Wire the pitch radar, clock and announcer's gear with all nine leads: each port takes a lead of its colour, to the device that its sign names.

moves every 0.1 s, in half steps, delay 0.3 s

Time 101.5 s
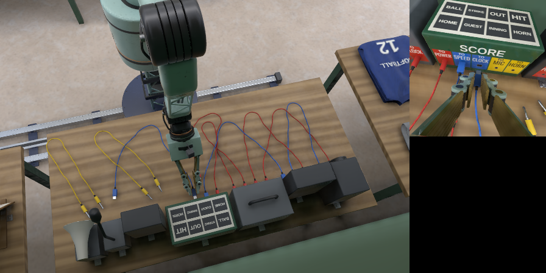C567 R491811323515577438403500476015e482629361

R505500486
R505500483
R505500480
R506500476
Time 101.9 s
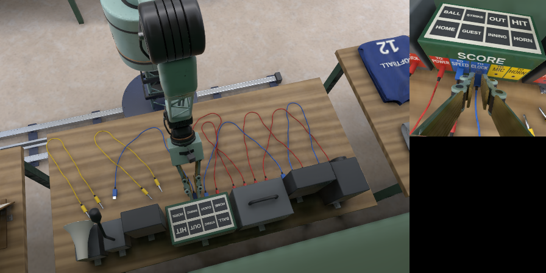C567 R492810319515577438403500476015e482628361

R507500474
R505500480
hold
hold
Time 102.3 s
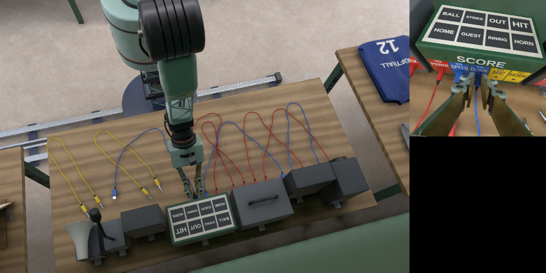C567 R492810317515578439403500476016e482627362

hold
R502500491
R501500501
R499500504
hold
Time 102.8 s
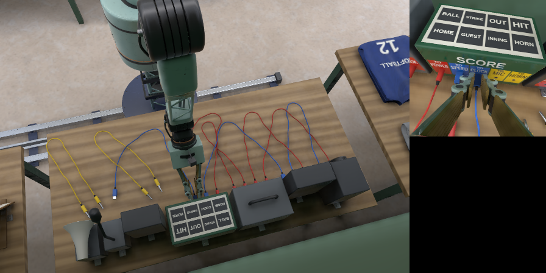C567 R492810317515578439403500476015e482627362

hold
R499498501501500501513
R500498500
hold
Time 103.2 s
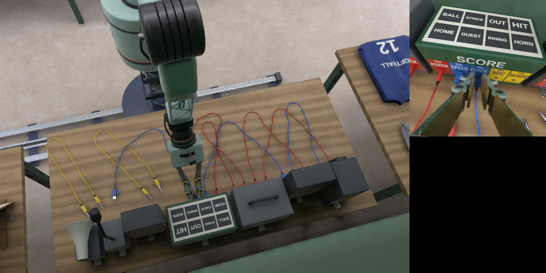C567 R492810317516576437403500476015e482628361

R500496503
R496486510
R487470518
R456462525500502500500
